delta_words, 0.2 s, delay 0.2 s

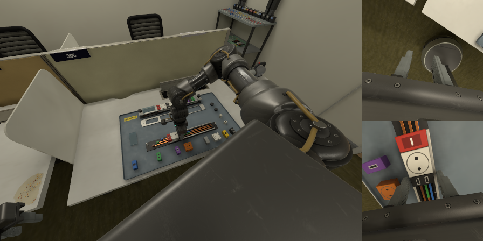R -9 641 384, 0 100 0, -34 0 94, 56. L -465 479 -31, 0 100 0, 81 0 59, 42. Base. Head -36 53. Camera 687, 0 80 60, 100 0 0

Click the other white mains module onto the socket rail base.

R right 16 up 29 near 2 tipaway 0 open 4 L right 0 B500500500
